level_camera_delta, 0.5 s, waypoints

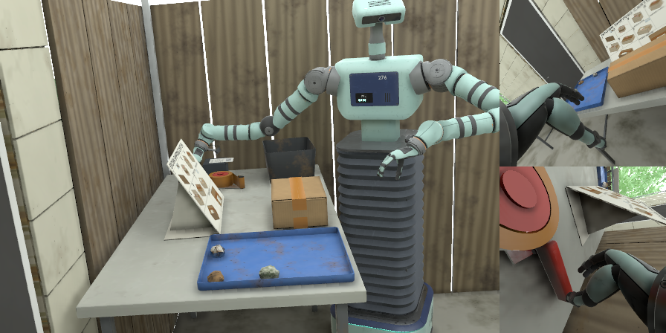R -316 586 2228, -54 84 5, -8 1 -100, 40, tips 12 13 104, 18 65 106, 4 66 105. L 426 498 1655, -40 92 1, 79 34 50, 74, tips 13 4 105, 18 -82 105, 4 -82 105. Base. Camera 660, -2 25 97, 100 8 0

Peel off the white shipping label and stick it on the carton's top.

R512467499500500500499t500500500i501500499m500500500 L500500500500500500499t500500500i500500500m500500500 B500500500
